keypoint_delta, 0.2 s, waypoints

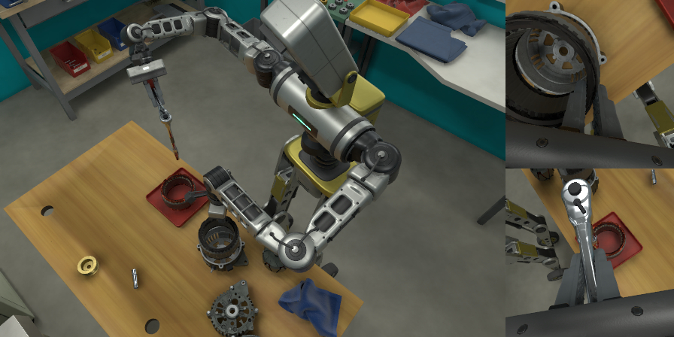R -300 798 822, 29 76 -58, -90 1 -43, 13. L -98 1010 526, 0 100 -1, 13 1 99, 10. Base. Camera 1176, 0 82 58, 100 0 0

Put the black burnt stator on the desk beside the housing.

R501498503488500494512500506 L503495501497500485500500505 B500500495
